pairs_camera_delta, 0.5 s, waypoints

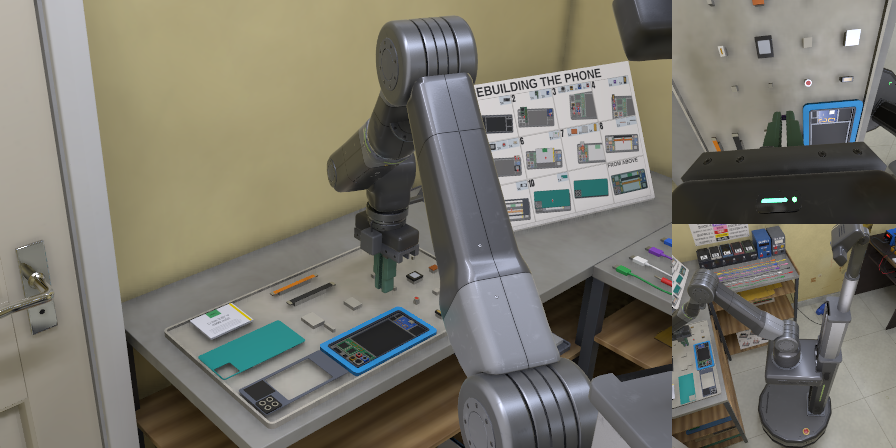R 83 101 1520, -1 88 48, 64 38 -67, 6. Base. Camera 866, 1 -88 -48

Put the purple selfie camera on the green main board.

position x=-50 y=+53 z=-97 rotation rx=-0.2 ry=-0.2 rz=-0.2 grip=+1 | base forward=+0 left=+0 turn_left=+0.0
